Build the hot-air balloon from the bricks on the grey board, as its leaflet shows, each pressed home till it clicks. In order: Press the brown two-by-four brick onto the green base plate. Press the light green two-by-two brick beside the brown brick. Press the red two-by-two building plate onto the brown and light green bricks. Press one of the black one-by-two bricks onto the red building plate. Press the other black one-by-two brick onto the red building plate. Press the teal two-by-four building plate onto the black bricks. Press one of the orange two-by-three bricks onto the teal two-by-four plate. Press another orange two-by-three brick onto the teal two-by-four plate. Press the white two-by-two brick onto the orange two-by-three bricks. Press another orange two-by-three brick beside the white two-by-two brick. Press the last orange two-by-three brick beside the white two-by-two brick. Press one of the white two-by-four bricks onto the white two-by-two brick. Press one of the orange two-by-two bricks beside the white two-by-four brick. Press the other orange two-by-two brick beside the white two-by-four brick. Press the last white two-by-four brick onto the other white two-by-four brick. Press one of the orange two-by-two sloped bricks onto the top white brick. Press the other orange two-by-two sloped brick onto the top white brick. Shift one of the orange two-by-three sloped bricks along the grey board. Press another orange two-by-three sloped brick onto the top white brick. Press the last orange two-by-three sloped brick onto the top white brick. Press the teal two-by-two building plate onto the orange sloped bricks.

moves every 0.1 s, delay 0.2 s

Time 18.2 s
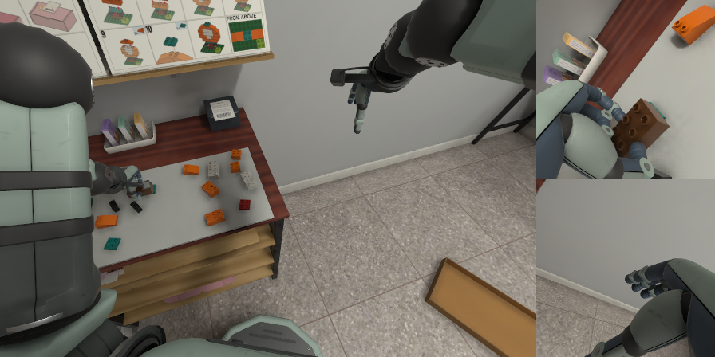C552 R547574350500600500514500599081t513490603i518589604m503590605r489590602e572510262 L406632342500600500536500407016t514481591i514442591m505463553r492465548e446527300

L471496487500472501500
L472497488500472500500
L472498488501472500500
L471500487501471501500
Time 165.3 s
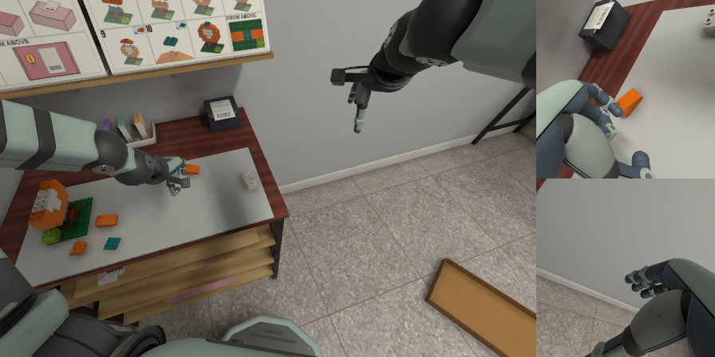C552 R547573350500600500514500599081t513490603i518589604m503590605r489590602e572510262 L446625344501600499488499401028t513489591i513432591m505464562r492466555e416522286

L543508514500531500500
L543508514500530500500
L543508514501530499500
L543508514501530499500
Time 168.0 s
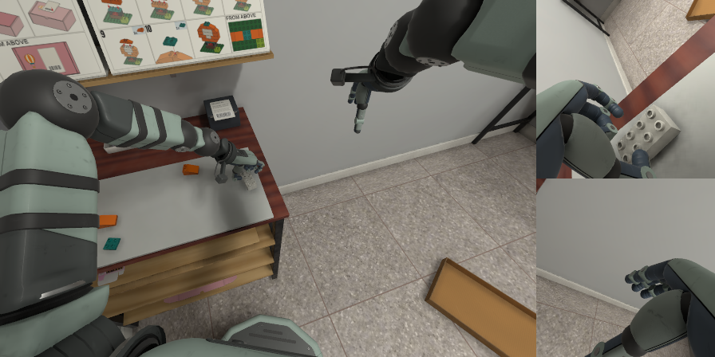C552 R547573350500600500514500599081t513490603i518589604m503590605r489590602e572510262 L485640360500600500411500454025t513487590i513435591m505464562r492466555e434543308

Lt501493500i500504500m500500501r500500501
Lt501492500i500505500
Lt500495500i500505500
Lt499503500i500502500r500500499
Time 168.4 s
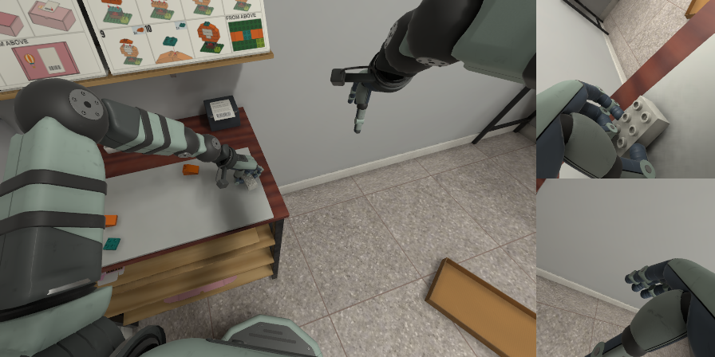C552 R547573350500600500514500599081t513490603i518589604m503590605r489590602e572510262 L485643360500600500411500454017t514481591i514439591m505463562r492466556e435545309

Lt500500499i501506498m500500498r500500498
L500500499t500495497i501509496m500500497r500500497
Lt501492498
Lt501490497i501510497m500500497r500500497
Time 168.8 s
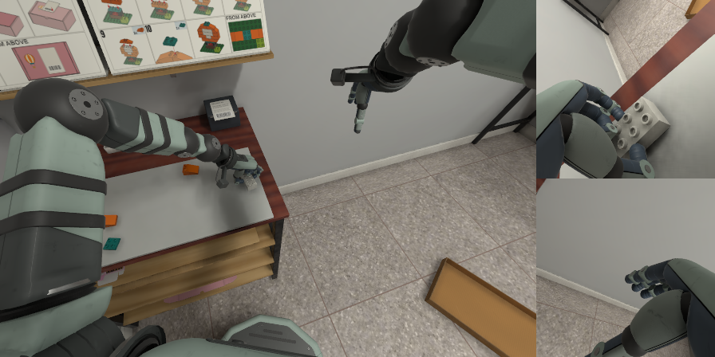C552 R547573350500600500514500599081t513490603i518589604m503590605r489590602e572510262 L485643360500600500411500454017t514482590i514442591m505463561r492466554e435545309

L499497498500498500500t501488496i502511496m500500497
L490491496500492500500t501487496i502512496r500500498
L479483493500485500500t501487496i502514495m500500497r500500498
L468476490500479500500i502514494r500500498
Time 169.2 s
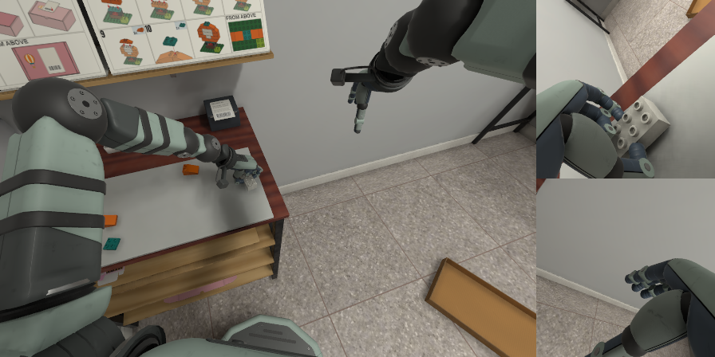C552 R547573350500600500514500599081t513490603i518589604m503590605r489590602e572510262 L483642359500600500414500449016t514481591i514441591m505463557r492466551e433543308

L460471488500474501500m500500498r500500498e472472475
L458469487500471501500t502486495m500500498r500499498
L458468487500471501500
L458469488500471501500
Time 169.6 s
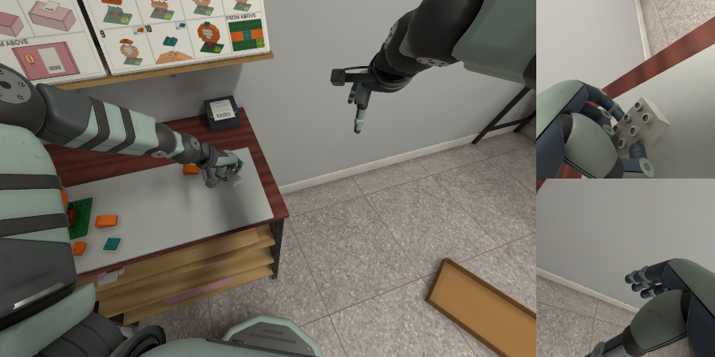C552 R547573350500600500514500599081t513490603i518589604m503590605r489590602e572510262 L468631355500600500438500422016t514481591i514442592m505463555r492466549e422531298

L458469488500471501500m500499499r500499499
L458468487500471501500
L458468487500471500500
L458470488500471500500
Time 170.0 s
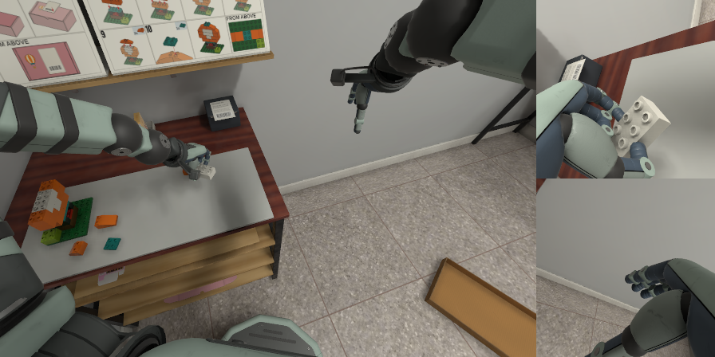C552 R547574350500600500514500599081t513490603i518589604m503590605r489590602e572510262 L450618350500600500475500403016t515481591i514442592m505462553r492465548e416520283

L458473488500471501500
L459476488500471501500
L459480487500471501500
L459484487500471501500
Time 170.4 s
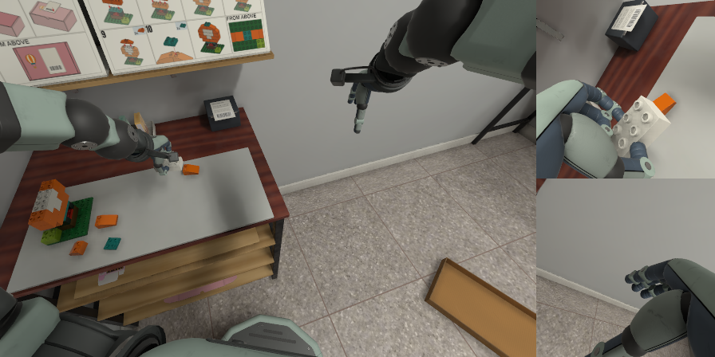C552 R547573350500600500514500599081t513490603i518589604m503590605r489590602e572510262 L432607345501600500518500402016t515481591i514442592m505462553r492465547e416513271

L458488488500471501500
L459493488500471501500
L459496488500471501500e502500502
L459500487500471501500
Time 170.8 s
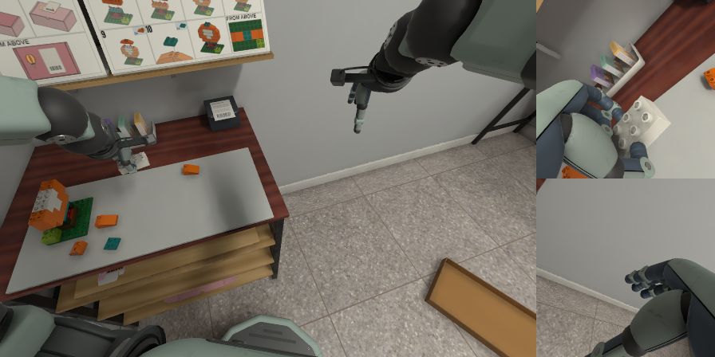C552 R547573350500600500514500599081t513490603i518589604m503590605r489590602e572510262 L414602340500600500557500418016t515481591i514442592m505462553r492465547e418509267

L458503487500471500500
L458505487500472500500
L459506487500472501500
L459507487500471501500
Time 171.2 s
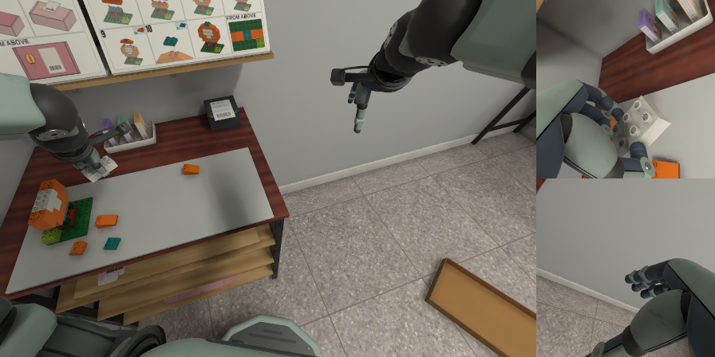C552 R547573350500600500514500599081t513490603i518589604m503590605r489590602e572510262 L396603335501600500586499449016t515481591i514442592m505462553r492465547e417511269

L459507487500471501500
L459507487500471501500
L459507487500471501500
L459507487500471501500
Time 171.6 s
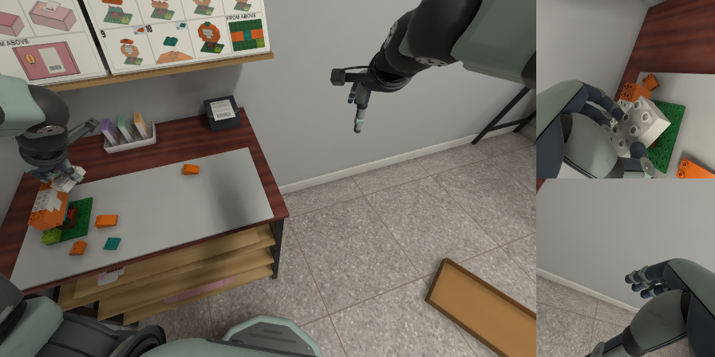C552 R547573350500600500514500599081t513490603i518589604m503590605r489590602e572510262 L378606330500600500599500490016t515481591i514442592m505462553r492465547e416516276

L461508488500473500500
L471512491501480500500
L483515493501488501500
L493510496500494501500
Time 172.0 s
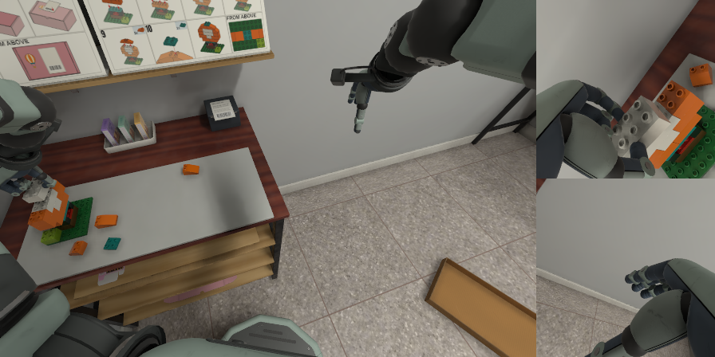C552 R547573350500600500514500599081t513490603i518589604m503590605r489590602e572510262 L362611325501600500596499527016t515481591i514442592m505462553r492465547e412524283

hold
hold
hold
Lt500487495r499499499
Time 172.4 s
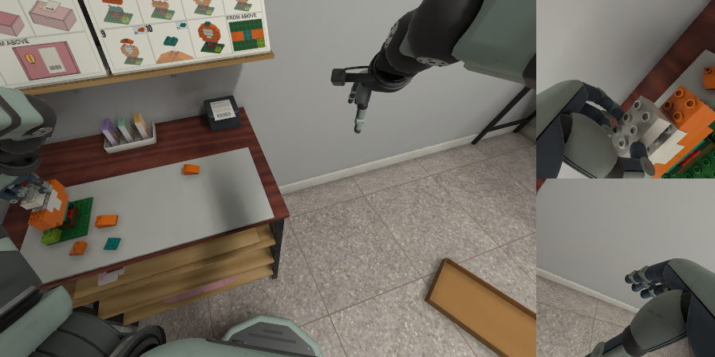C552 R547573350500600500514500599081t513490603i518589604m503590605r489590602e572510262 L360614325500600500594500533016t515481591i514442592m505462553r492465547e411526285

hold
hold
hold
hold
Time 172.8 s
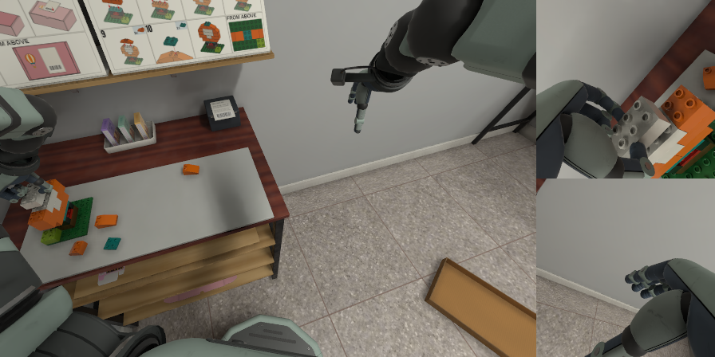C552 R547573350500600500514500599081t513490603i518589604m503590605r489590602e573510262 L360614325500600500595500532016t514481591i514442592m505462553r491464547e411526286

hold
L502498499
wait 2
L501499498
hold
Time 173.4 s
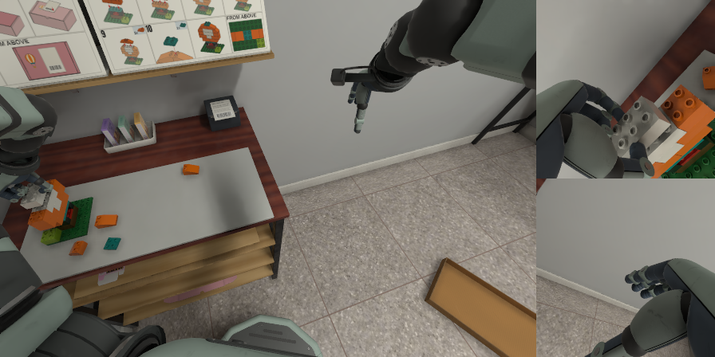C552 R547573350500600500514500599081t513490603i518589604m503590605r489590602e572510262 L360613325500600500595500532016t514481591i514442592m505462553r491464546e411526285

hold
L501501499501501500500
L501502498
L501503498502501500500
L501503498502501500500
L501502498
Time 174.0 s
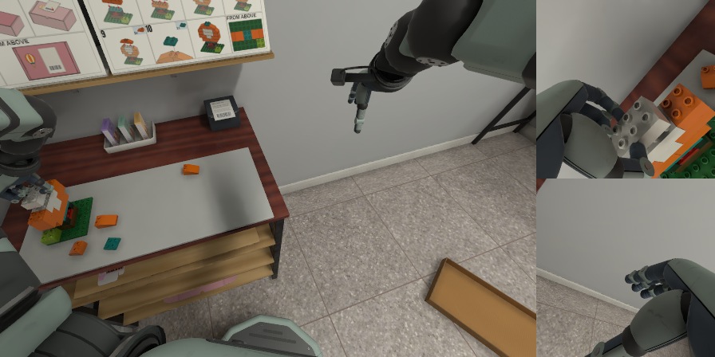C552 R547573350500600500514500599081t513490603i518589604m503590605r489590602e572510262 L360614325500600501595500531016t514481591i514442592m505462553r491464546e410526285

L500501499
L500503499
L501504499
L501505498
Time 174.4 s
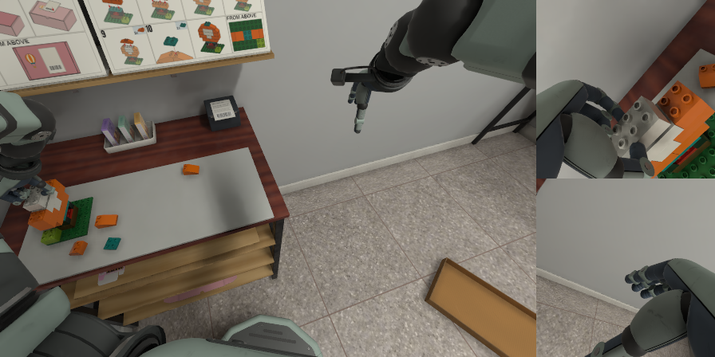C552 R547573350500600500514500599081t513490603i518589604m503590605r489590602e572510262 L360616325500600502595499531016t514481591i514442592m505462553r491464546e409526284

L501508498
L501509498
L501510498
L501511498
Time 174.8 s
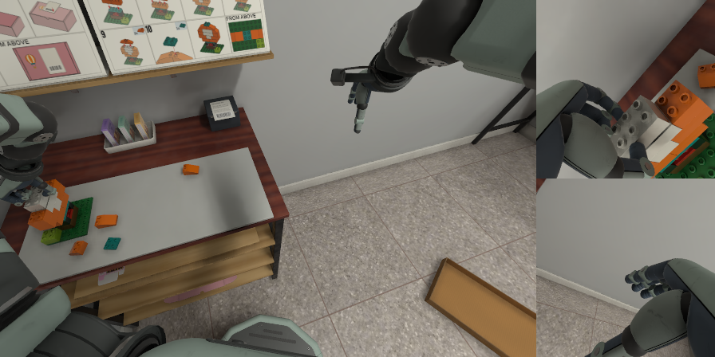C552 R547573350500600500514500599081t513490603i518589604m503590605r489590602e572510263 L359617325499600503595500531016t514481590i514441591m505462553r491464546e408527285

L501512498
L501514498
L501515498
hold
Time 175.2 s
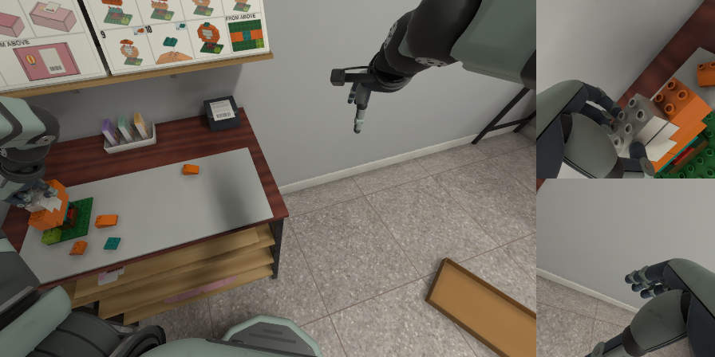C552 R547573350500600500514500599081t513490603i518589604m503590605r489590602e572510263 L359618325499600503595500531017t514481590i514441591m505462552r491464546e408528286

L501515498
L501514498
hold
L501513498t501490497i502511496
L501507498t500497499i501504499
L501501498t500501500i500500501m500500501
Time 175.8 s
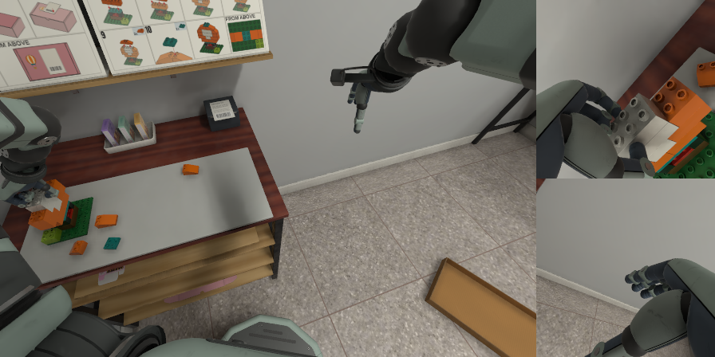C552 R547574350500600500514500599081t513490603i518589604m503590605r489590602e571510263 L359618325499600503595501531017t514481590i514442591m505462552r491464546e408528287

L501499498i500499500
L501498498t500502500
L501497498i500499500
L501494499500501500500t499503500i499497500
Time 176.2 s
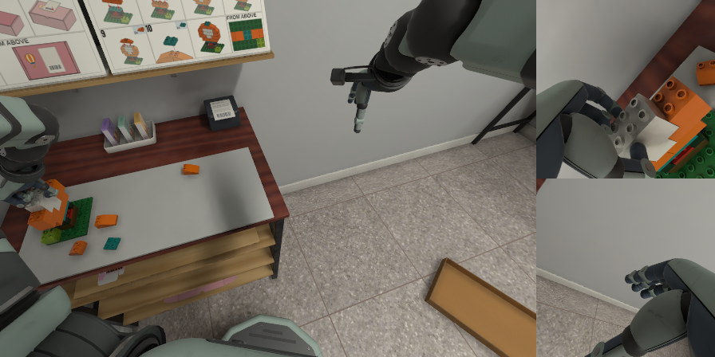C552 R547573350501600500514500599081t513490603i518589604m503590605r489590602e572510262 L360618324500600502595499531019t515483590i514440591m505462553r491464546e409527285

L499485500499505500500t498506500i499493500m500501502r500501502
L498477502499510499500i499494500m500502505r501502505
L496478505497517499500t500502500m500502506r501502506
L493482507496524499500i500499500m500501506r501502505
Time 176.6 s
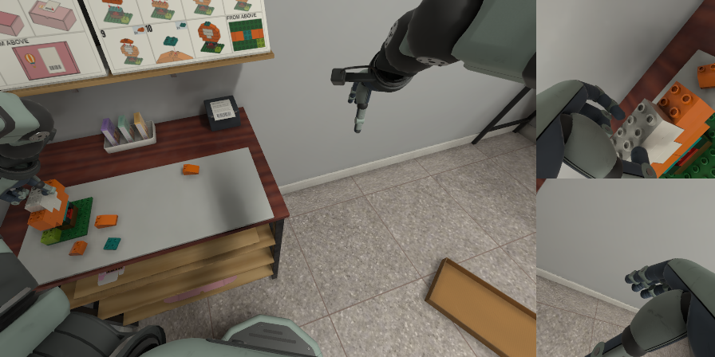C552 R547573350500600500514500599081t513490603i518589604m503590605r489590602e572510262 L359613325501600501597499524026t513488591i513435591m505463555r491465548e410524282

L492487509496528499500t500499500m500500504r500501504
L492491510496529500500m500500503r500500503e493496487
L493494509495528501500
L493495509495528501500
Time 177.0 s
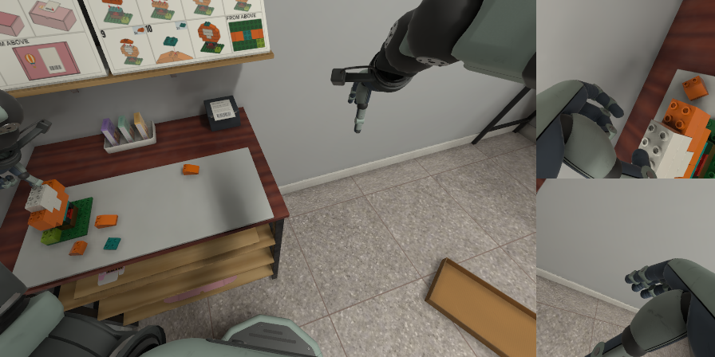C552 R547573350500600500514500599081t513490603i518589604m503590605r489590602e572510262 L356607329501600494599498486026t513488591i513434592m505464561r492467554e409521277

L494496509496529501500
L494497508496529502500e496499493
L493497508496528503500e504497501
L493497508497528503500e507498505
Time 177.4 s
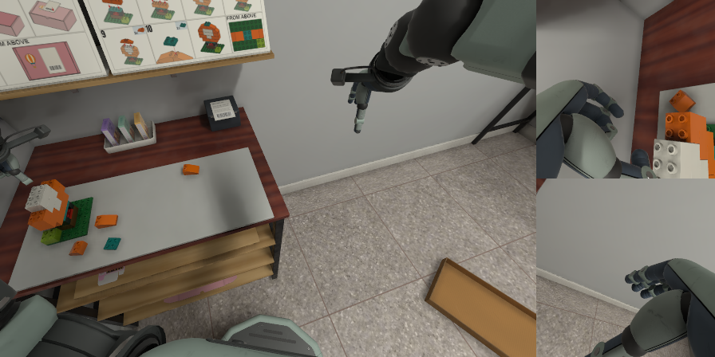C552 R547573350500600500514500599081t513490603i518589604m503590605r489590602e573510262 L353606333495599489584498447026t513488591i513434592m505464562r492466555e406520273

L494499508497528503500e504500506
L494500508497528503500e497504503
L494502508498529504500e491507501
L493506507499528504500e491510504
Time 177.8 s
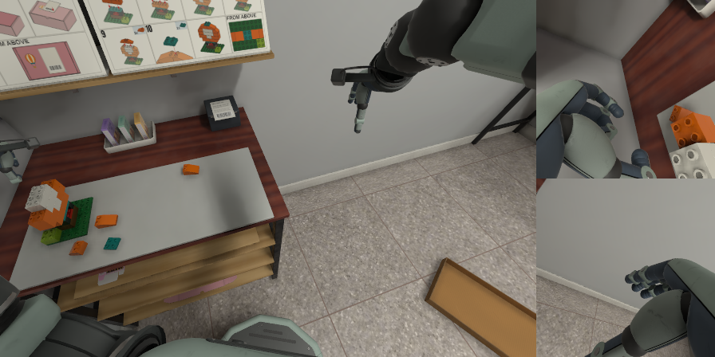C552 R547573350500600500514500599081t513490603i518589604m503590605r489590602e572510262 L349605337484598488556498417026t513488591i513434592m505464562r492466555e408520274

L493508507499528504500e489513505
L494510507499528504500
L495514508500529505500
L494519507501529505500
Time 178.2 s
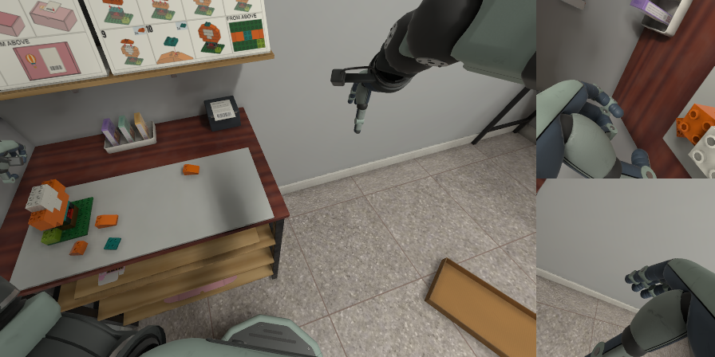C552 R547573350500600500514500599081t513490603i518589604m503590605r489590602e573510262 L346609340474596494518499402026t513488591i513434592m505464562r492466555e403525275

L493526506501528505500
L493532506502528504500
L494537507502528504500
L494538506503526504500
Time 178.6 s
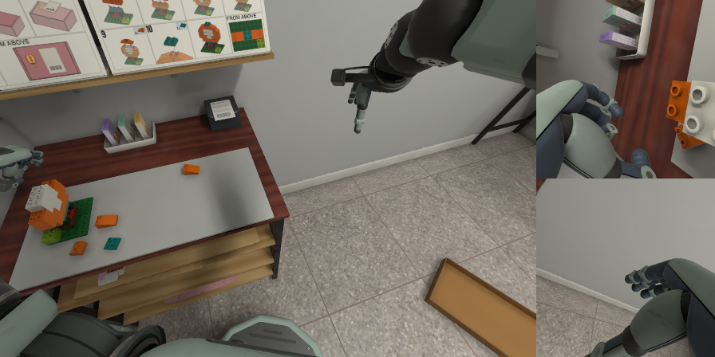C552 R547573350500600500514500599081t513490603i518589604m503590605r489590602e573510262 L343620344468594508476500403026t513488591i513434592m505464562r492466555e393538276

L496533504503519503500
L498525501502511502500
L501513499501505501500
hold
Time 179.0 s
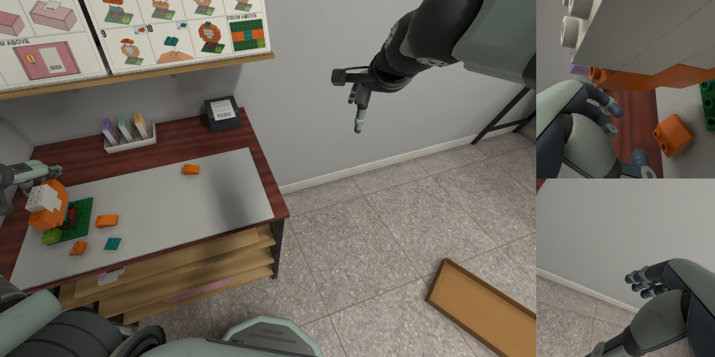C552 R547573350501600500514500599081t513490603i518589604m503590605r489590602e573510262 L341634347467592520449500414026t513488591i513434592m505464562r492466555e386556276

L502499499
hold
hold
hold
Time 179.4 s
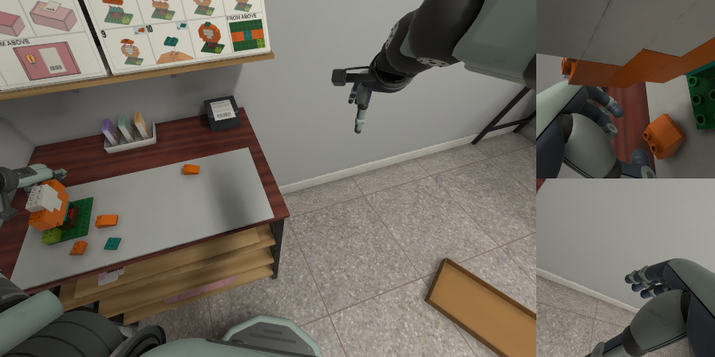C552 R547573350500600500514500599081t513490603i518589604m503590605r489590602e573510262 L340635347467592521448501415026t513488591i513434592m505464562r492466555e385558276

L499503497500499501500
L498509495500499502500
L498514495501499502500
L499515497t500498500i500502500
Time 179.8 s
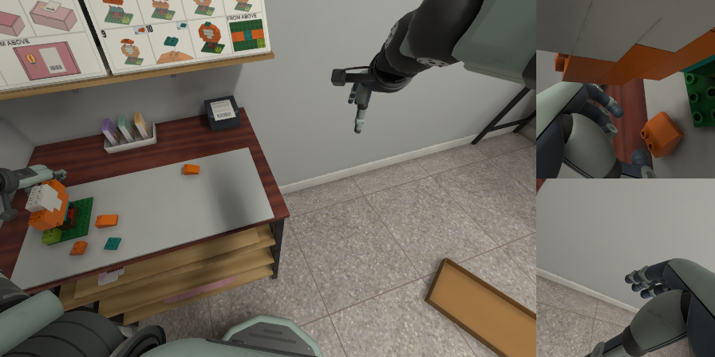C552 R547573350500600500514500599081t513490603i518589604m503590605r489590602e573510262 L340637346466592520449500414026t513488591i513434592m505464562r492466555e385558276

L500512498t501495500i501505500
L500508498t501492500i501508500
L501503498t501491500i500505500
Li501505500
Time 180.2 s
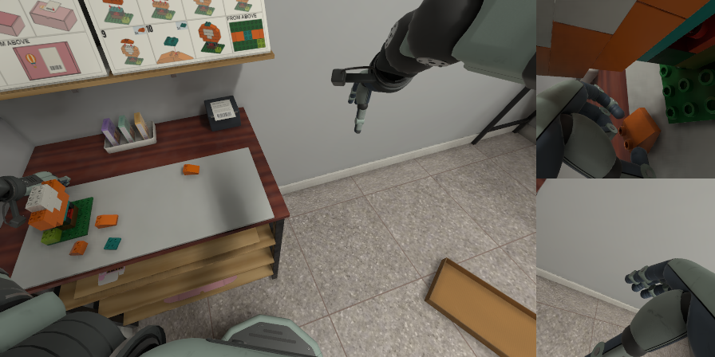C552 R547573350500600500514500599081t513490603i518589604m503590605r489590602e573510262 L339643346465591521449500414020t514483591i514438592m505464562r492466555e384563276

Lt500501500i500502499
Lt500501499i501506498m500500499r500500499
Lt500497498i502510496m500500497r500500497
Lt500494498
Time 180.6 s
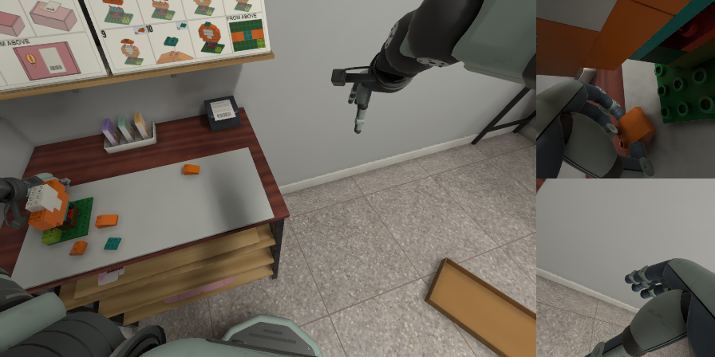C552 R547573350500600500514500599081t513490603i518589604m503590605r489590602e573510262 L339643346465591521449500414017t514482591i514441591m505464562r492466555e384563276

Lt501490497i502510497m500500497
Lm500500497r500500498
L502496499t501489496i501512495r500500498
L502485499t501488496i502514495m500500497r500500498
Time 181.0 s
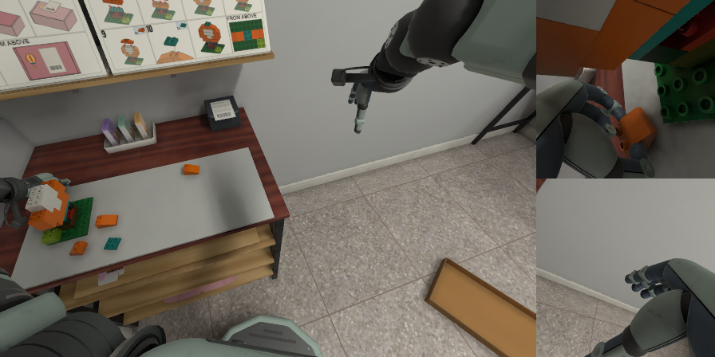C552 R547573350500600500514500599081t513490603i518589604m503590605r489590602e573510262 L339643346465591521449500414016t514482591i515442592m505464558r492466552e384563276

L503471499500498500500i502514494r500500498
L504456499499494500500t500487495m500500497r500500498
L505448498499488500500r500500498
L507450497500480501500e523447500
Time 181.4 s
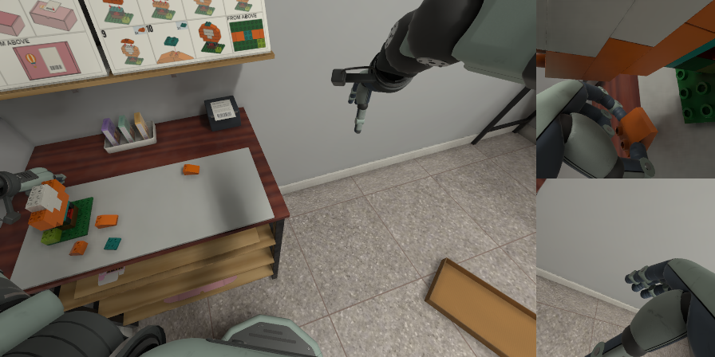C552 R547573350501600500514500599081t513490603i518589604m503590605r489590602e573510262 L340633346464591519452500412016t514481591i515442592m505464555r492466549e387553277

L508459496500473501500
L508470495500470501500t501488495m500499499r500499499
L508480496500470500500
L508487497500470500500
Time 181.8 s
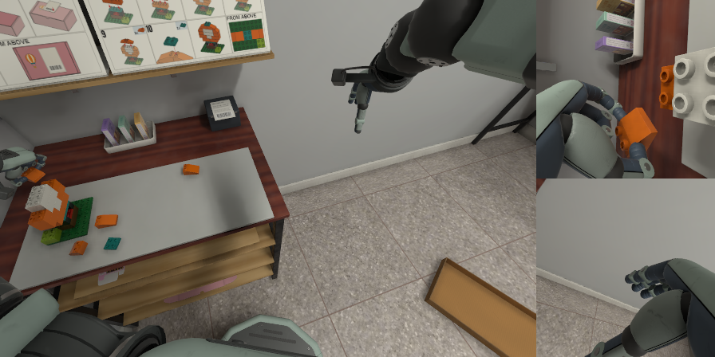C552 R547573350500600500514500599081t513490603i518589604m503590605r489590602e573510262 L342615344459591505486500401016t514481591i515442592m505463553r492466548e398532277

L508490497500470501500
L509492496500470501500t501487495r499499499
L509493496500470500500
L508495496500470500500
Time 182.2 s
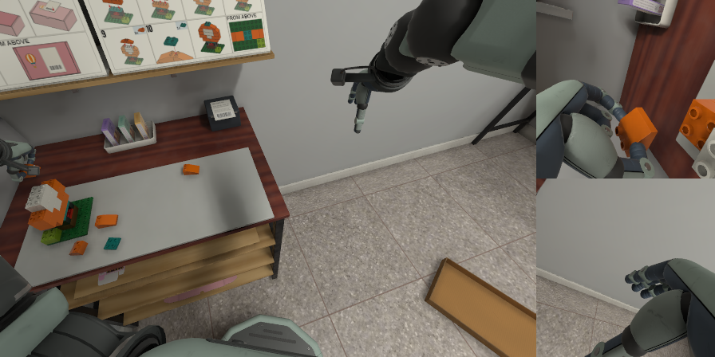C552 R547573350500600500514500599081t513490603i518589604m503590605r489590602e573510262 L345611343461591488530500405016t514481591i515442592m505463553r492465547e409525283

L507496497500470500500
L507497497500470501500
L507497496500470501500
L507498495500469501500
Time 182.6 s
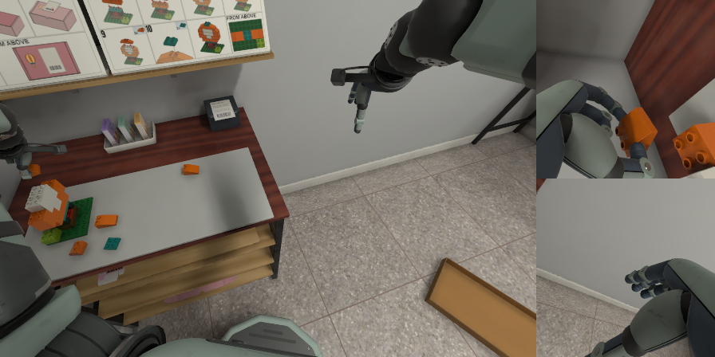C552 R547573350500600500514500599081t513490603i518589604m503590605r489590602e572510262 L348610341470591472568500427016t514481591i515442592m505463553r491464547e418526291

L507498495500469500500
L507499496500470500500
L507499496500470500500
L507499495500470501500
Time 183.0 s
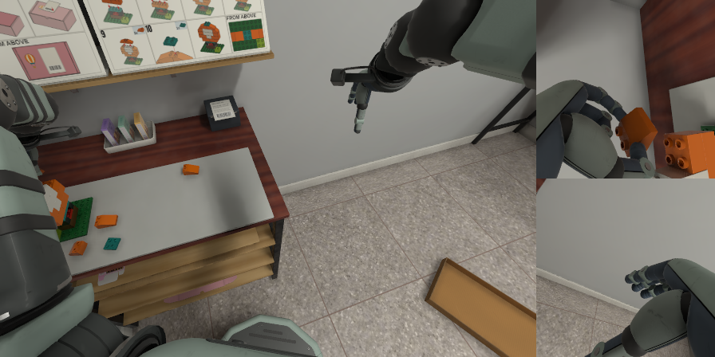C552 R547573350500600500514500599081t513490603i518589604m503590605r489590602e572510262 L351609339485591462593500464016t514481591i515442592m505463553r491464547e423533299

L507500494500470501500
L506501494500470500500
L506503494500471500500
L506508495500477500500
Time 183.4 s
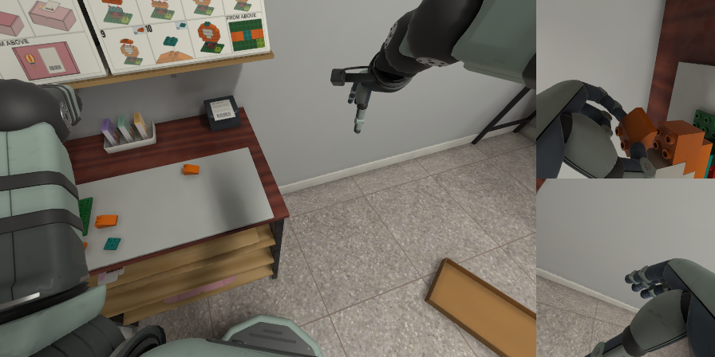C552 R547573350500600500514500599081t513490603i518589604m503590605r489590602e572510262 L354610337503591459600500508016t514481591i515442592m505463553r491464547e425547307

L505510496500484500500
L503506497500492500500
hold
hold
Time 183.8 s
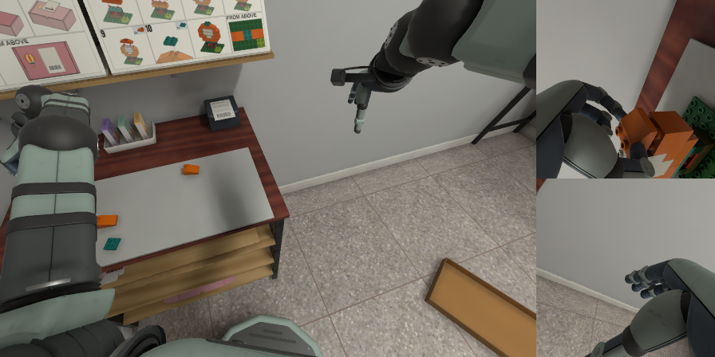C552 R547573349500600500514500599081t513490603i518589604m503590605r489590602e573510262 L356613337513591461595501532016t514481591i515442592m505463553r491464547e424560310

hold
L501499498
hold
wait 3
L502500497500499500500
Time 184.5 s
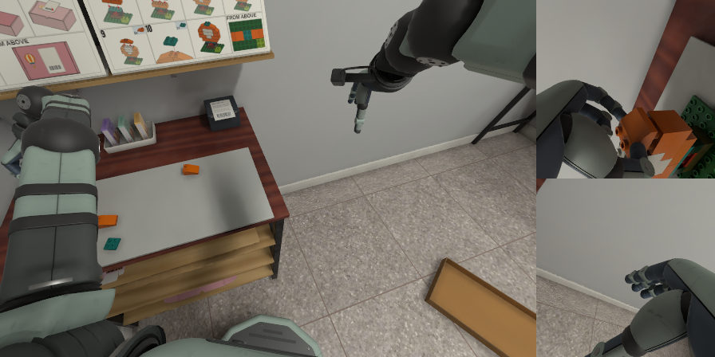C552 R547573350500600500514500599081t513490603i518589604m503590605r489590602e572510262 L356613337513591461595500532016t514481591i515442592m505463553r491464547e423560310

L502501495
L501501494501499499500
L501501495
hold
L501500498
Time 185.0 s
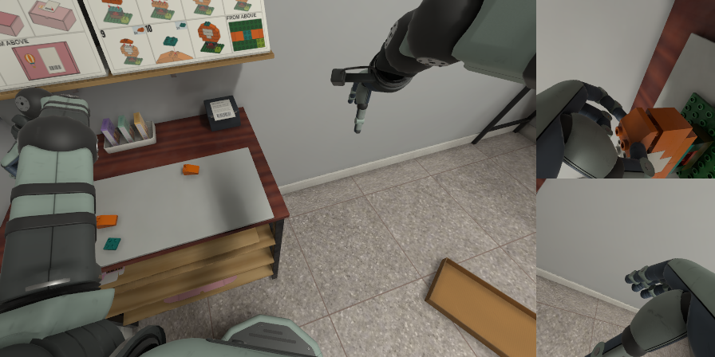C552 R547573350500600500514500599081t513490603i518589604m503590605r489590602e572510262 L356614335514591462594499533016t514481591i515442592m505463553r491464547e423558310

L501500499
hold
L502501498
L502502498
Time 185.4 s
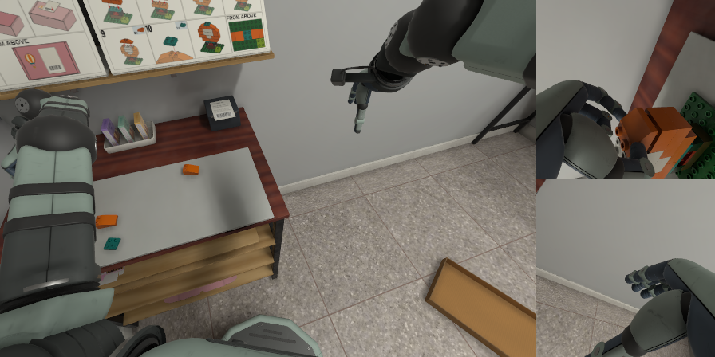C552 R547573350500600500514500599081t513490603i518589604m503590605r489590602e572510262 L356615335514591462594499533016t514481591i515442592m505463553r491464547e423559310

L501503498
L501504497
hold
hold
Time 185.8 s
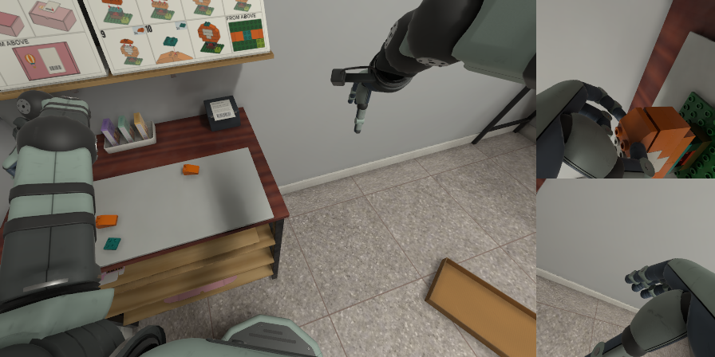C552 R547573350500600500514500599081t513490603i518589604m503590605r489590602e572510262 L356615335514592462594500533016t514481591i515442592m505463553r491464547e423559310

Lt502488496
hold
Lt501491497i501511496
L501500498t500497499i500504499
L501499498t500501500i500499500
L501498498
Lt500502500
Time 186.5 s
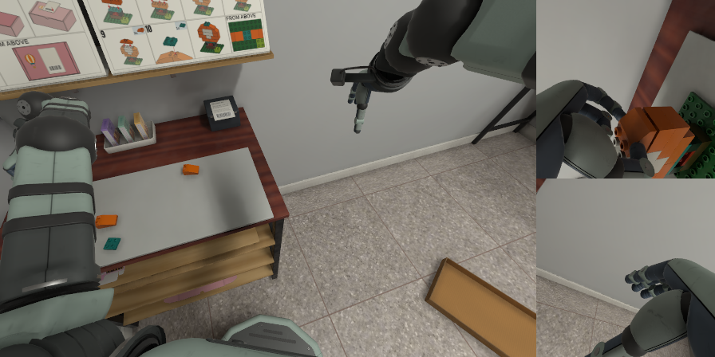C552 R547573350500600500514500599081t513490603i518589604m503590605r489590602e572510262 L356615335514591462594499533016t514481591i514442592m505463553r491464547e423559310

L501497498i500499500
Lt500503500i500497500
L502497498t498506500i499493500m500501503r500501502
L502497498501500501500t499505499i499495499m500500505r501502505
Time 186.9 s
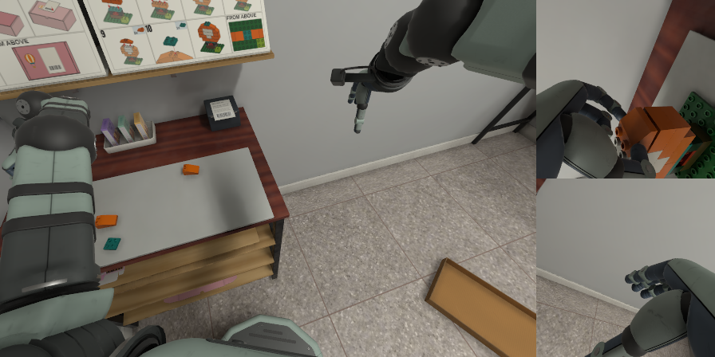C552 R547573350500600500514500599081t513490603i518589604m503590605r489590602e572510262 L356615335514591462594499533019t514483591i515440592m505463553r491464547e423558310

L501497498503500502500t499502499m500500505r501502506
L501499498506500502500t500499500m500500505r501501505
L501499498510500503500m500500505r500500504
L501499498512500504500t501499500
